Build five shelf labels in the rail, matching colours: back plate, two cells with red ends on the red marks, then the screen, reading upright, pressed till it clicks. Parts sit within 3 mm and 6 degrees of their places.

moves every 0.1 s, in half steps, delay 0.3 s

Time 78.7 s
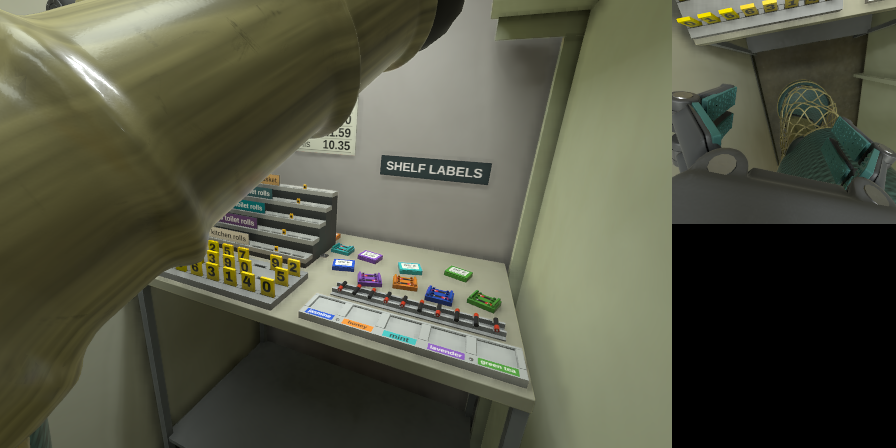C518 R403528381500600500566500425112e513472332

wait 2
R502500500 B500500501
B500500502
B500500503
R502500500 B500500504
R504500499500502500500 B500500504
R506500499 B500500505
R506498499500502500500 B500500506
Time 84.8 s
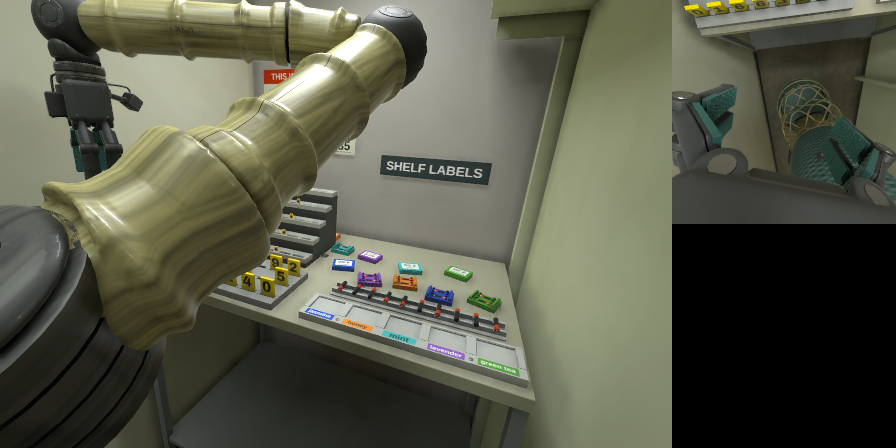C518 R398528381500600500570500429112e518476384

R534500497500510498500e532510483 B501500522
R534498497500508498500 B501500522
R532500497500508500500 B500500522
R530500498500508500500 B500500521
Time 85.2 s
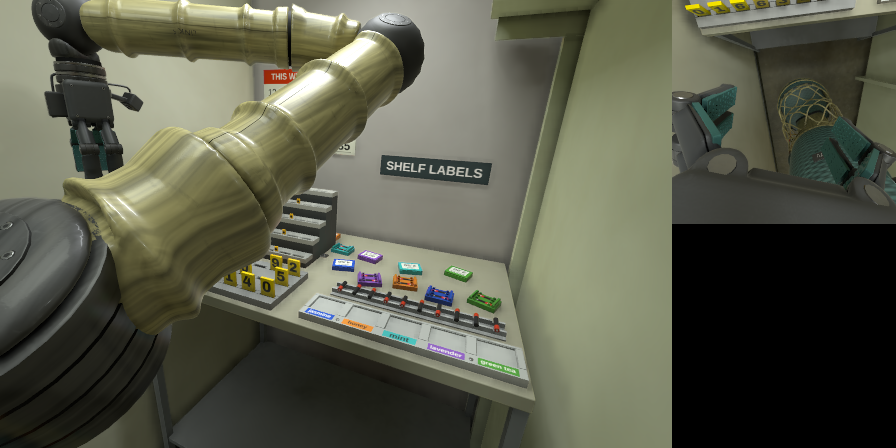C518 R398528382500600500569500428112e518477388

R530500496500508500500 B501500521
R530500498500508500500 B501500520
R530500500500508498500 B500500520
R530498498500508498500 B500500519
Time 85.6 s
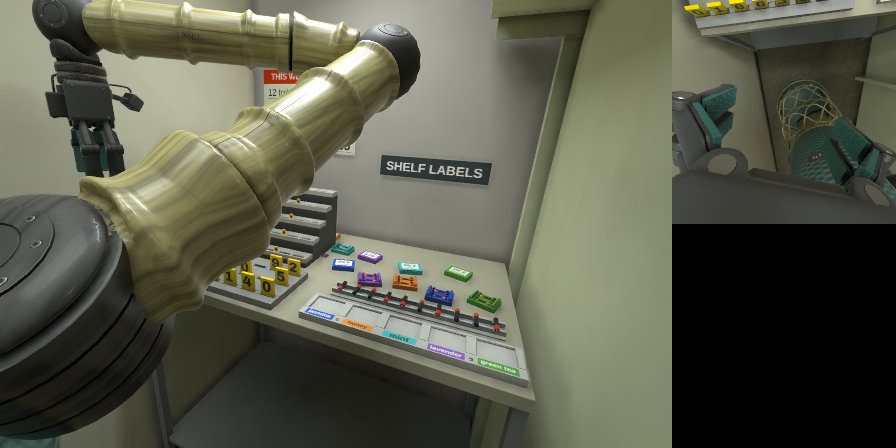C518 R398528381500600500570500428112e518479392

R528498496500508500500 B501500519
R526500498500508500500 B501500518
R526502500500508500500 B500500517
R526500498500508500500 B500500516
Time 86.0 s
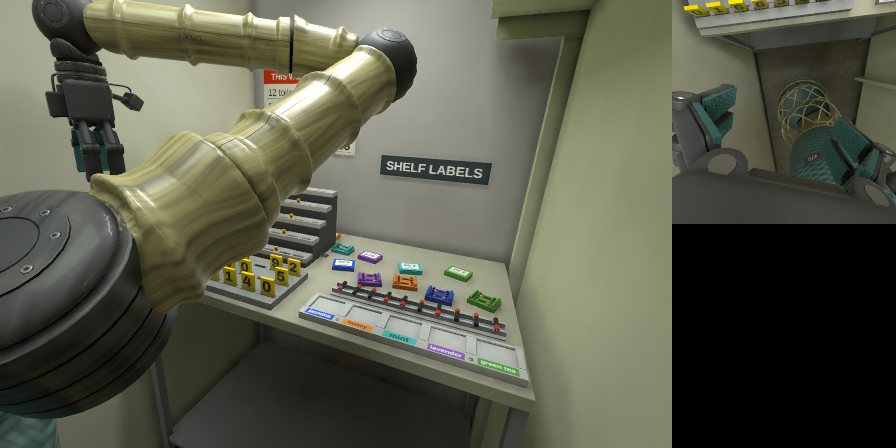C518 R398528381500600500570500428112e518480395

R526498496500508500500 B501500516
R522500499500506498500 B501500515
R520500499498506498500 B500500515
R520498497500506500500e521512491 B500500514
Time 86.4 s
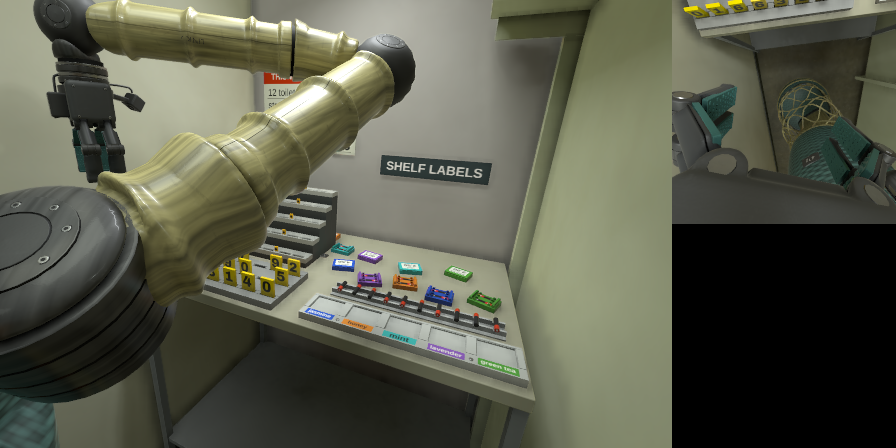C518 R399528381500600500569500427112e518481398

R522498497500506500500 B500500513
R520502499500504500500 B500500512
R518502499500504500500 B501500511
R518500497500504500500 B501500511
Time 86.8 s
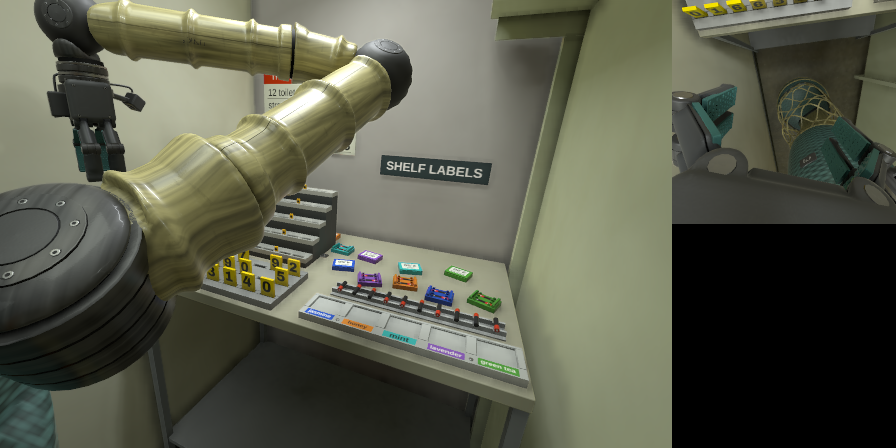C518 R399528381500600500569500427112e517483401

R516498500500506498500 B500500510
R516500500 B500500509
R514500498500504500500 B500500508
R512500498 B500500507
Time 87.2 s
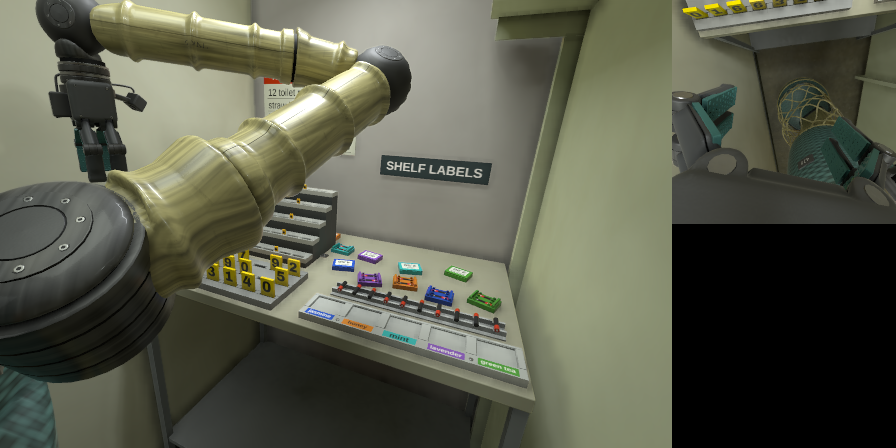C518 R399528381500600500569500427112e517484402

R510498499500504500500 B500500506
R510498499 B500500506
R508500499500502500500 B500500505
R508500499500502500500 B500500504
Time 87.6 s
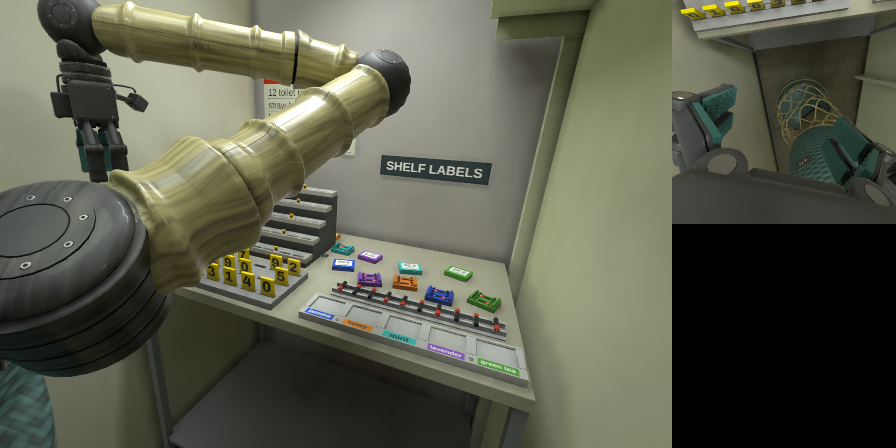C518 R400528381500600500568500427112e518485403

R506500499500502500500 B500500503
R504500499500502500500
R504500499 B501500501
hold
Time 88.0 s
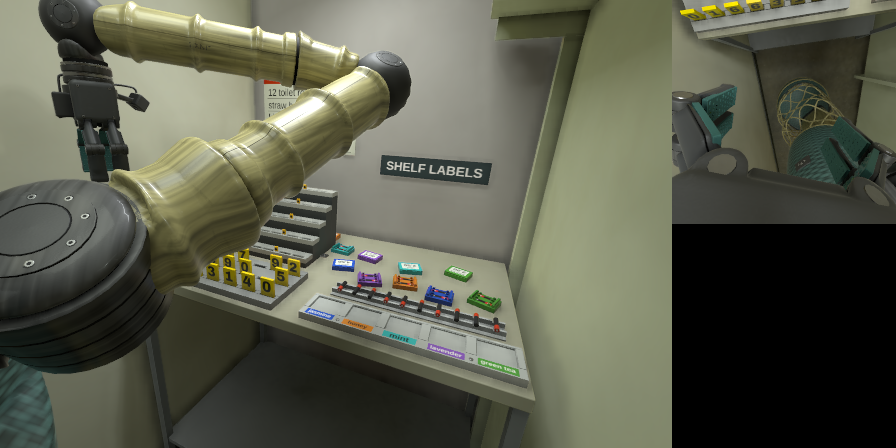C518 R401528381500600500568500427112e518486403

R502500500
R502500498500502500500
R502498498
hold
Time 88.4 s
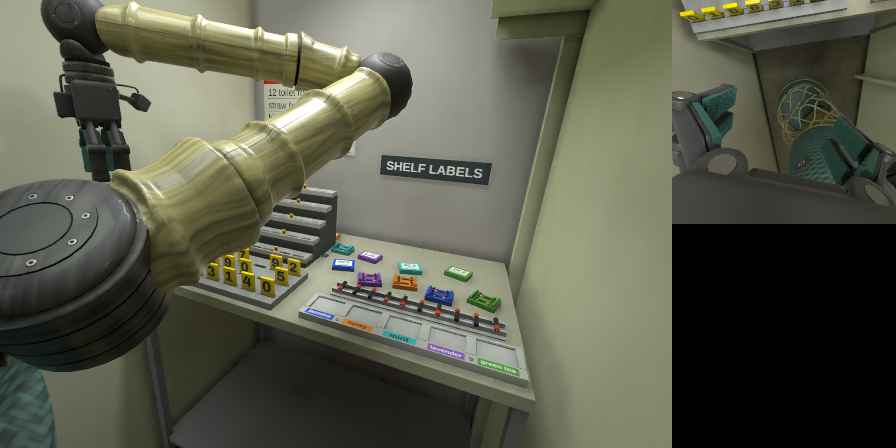C518 R401528382500600500568500426112e518486403

hold
hold
hold
hold
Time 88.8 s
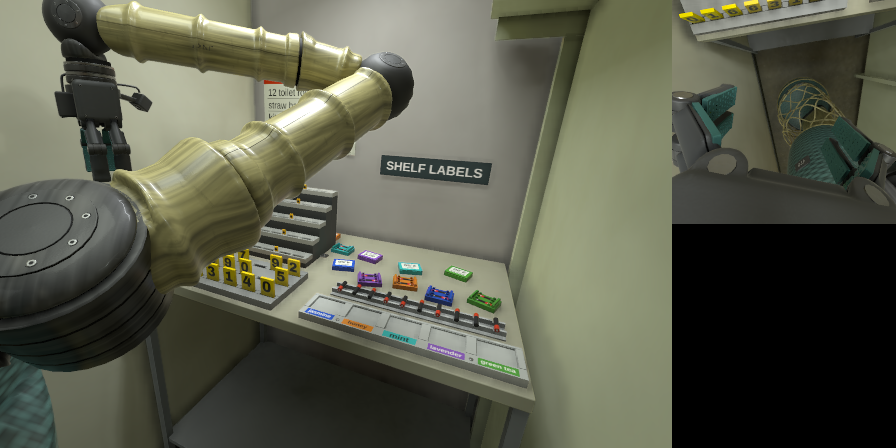C518 R401528381500600500567500426112e519486403

R498500500500502500500
R494502501500504502500
R490502503501506504500
R488504504503508504500
R485504506503512506500e499492496
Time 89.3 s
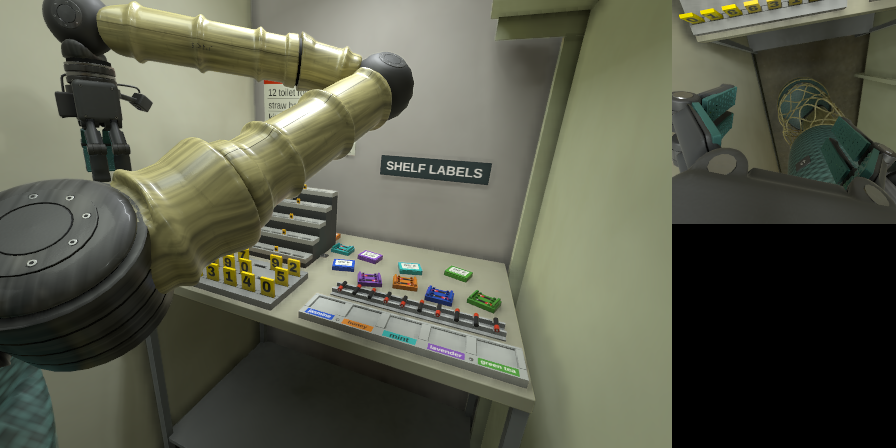C518 R401528382499600500565500424112e519486403

R481506507501514508500e501490494
R479506509501516508500e501492496
R477508511503518510500e499492496
R475508512504520512500e501490494
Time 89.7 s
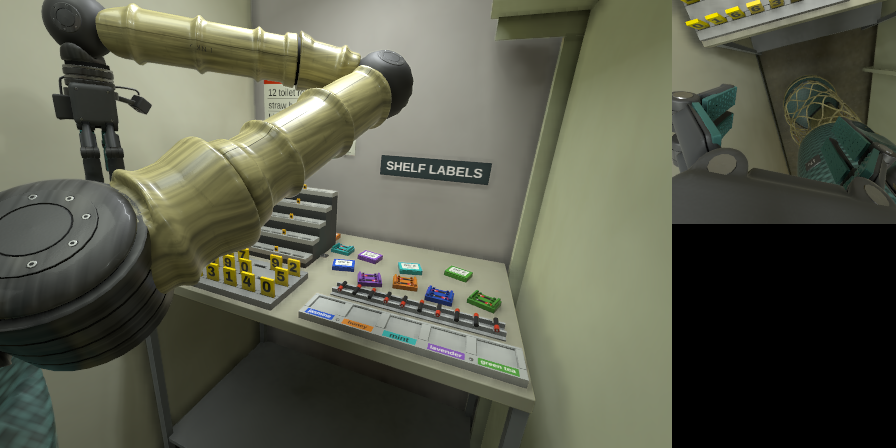C518 R398529383495600501559504420112e519485403

R471508512502522512500e501488494
R470508514502524514500e501488492
R468508517502526516500e501488492
R466508519501528518500e501488492
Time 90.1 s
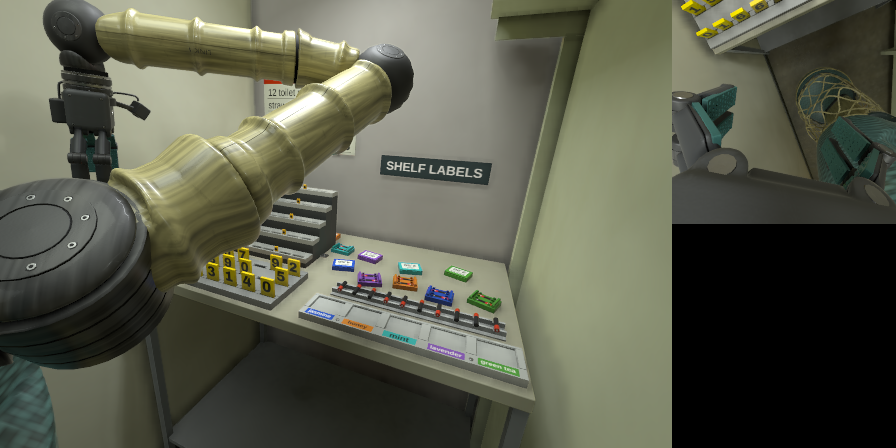C518 R393531386488599504546509412112e518482402

R464508519501530518500e501486492
R463506522501530520500e501484490
R461506522499530522500e500482488
R461506524497532525500e500484488
